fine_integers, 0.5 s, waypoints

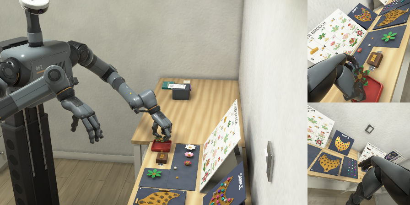R 540 -239 356, 0 0 -100, 100 0 0, 96, tips 17 -13 122, 29 106 123, 6 107 125, -18 107 121. L 500 329 63, -1 1 -100, -99 11 1, 21, tips 17 -20 108, 26 -72 109, 6 -44 70, -13 -41 62. Base. Camera 1413 -1120 967, -51 77 -38, 84 55 -2
53964,-23855,35628,-22206,-22209,-2,9600,1685,-1270,12194,2906,10595,12350,560,10699,12461,-1797,10678,12108,49978,32852,6281,20965,-23383,-209,2107,1713,-2003,10782,2624,-7164,10873,560,-4355,6991,-1324,-4056,6176,0,0,0

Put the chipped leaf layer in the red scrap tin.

53987,-23877,35615,-22211,-22211,3,9600,1682,-1267,12195,2905,10593,12351,560,10697,12462,-1797,10676,12109,48644,34991,2841,19090,-24914,-179,1819,1767,-2143,10720,2622,-6960,10819,560,-4351,7062,-1316,-4056,6249,-1,9,-3
